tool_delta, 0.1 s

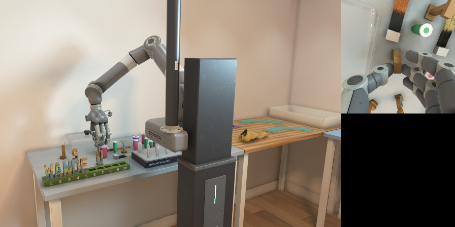R -385 480 1517, 6 100 -6, 73 -9 -68, 9, tips 0 -19 177, 30 22 178, 0 13 179, -30 22 178. Base. Camera 555, 0 21 98, 100 -2 0

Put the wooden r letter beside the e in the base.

R500500493500500500491t500506498i500500500m500490496r500500500
